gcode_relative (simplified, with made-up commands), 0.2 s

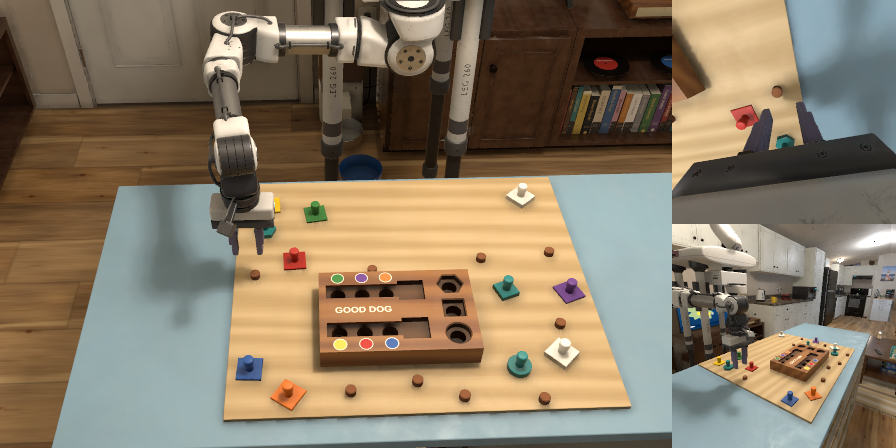R 632 -330 82, 0 0 -100, -1 -100 0, 34. Base. Camera 1590 -194 1093, -71 2 -71, 3 100 0

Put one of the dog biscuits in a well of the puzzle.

G91 G1 X8.6 Y1.0 Z-16.7
